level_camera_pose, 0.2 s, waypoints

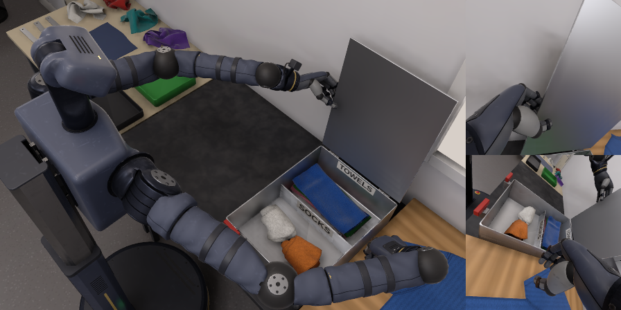R 349 1049 450, 9 100 -3, -40 7 91, 24, tips 15 27 124, 21 67 125, 4 66 125, -13 67 122, -27 69 109. L 292 923 910, 68 54 -50, -64 10 -76, 16, tips 15 -31 125, 21 -63 125, 4 -63 125, -12 -63 122, -28 -65 109. Base. Camera 2062, -1 79 61, 100 1 0
R587762362509600497460507591024t500500500i500500500m500500500r500500500l500500500 L573731478568554450436510424016t500500500i500500500m500500500r500500500l500500500 B500500500

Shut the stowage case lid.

R587762362509600496460507591024 L568730473568552448432517428015i500501500m500501499l501500500
